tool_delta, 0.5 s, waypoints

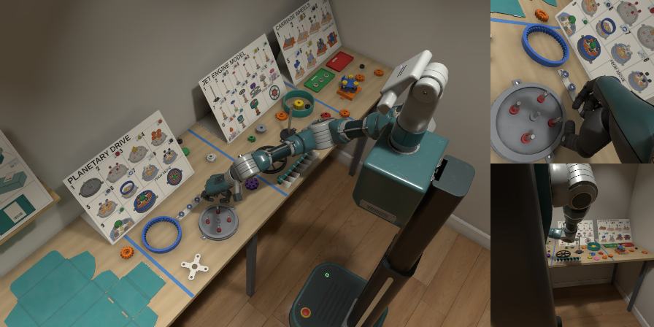R -103 1273 816, 0 100 0, -100 0 9, 10, tips 17 30 107, 18 65 108, 6 43 74, -10 42 63, -21 39 58. Base. Camera 1351, 0 79 61, 100 0 0

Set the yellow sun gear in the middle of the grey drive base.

R500500495500500500514t501486513i497517514m500500499r500499502l500500501
